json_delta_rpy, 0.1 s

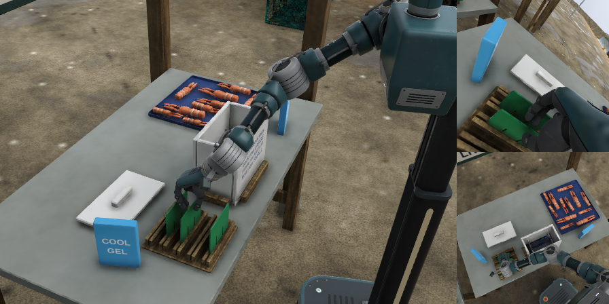R 580 165 129, -1 1 -100, 96 -27 -1, 18, tips 15 30 124, 23 63 126, 7 63 126, -10 40 66, -22 39 60. Base. Camera 374 1191 1063, 8 -81 -58, -99 -13 4

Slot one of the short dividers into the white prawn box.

{"arm": {"position": {"x": -0.5, "y": -0.1, "z": -1.4}}}
